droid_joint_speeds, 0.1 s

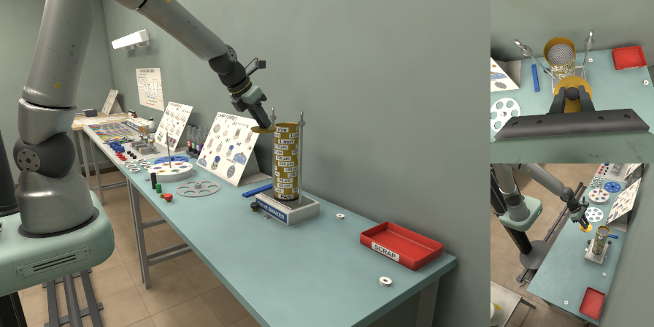R joints 37 16 40 112 -28 23 23, 606 -24 333, 57 -2 -82, -3 -100 0, 25. Torso joints 579. Base. Camera 44 -810 500, 51 81 -29, 84 -54 -3

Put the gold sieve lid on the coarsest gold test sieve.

[-0.55, 0.43, -0.25, -0.80, -0.25, 0.45, 0.21, 1.00, 0.000, 0.000, 0.000, 0.00]
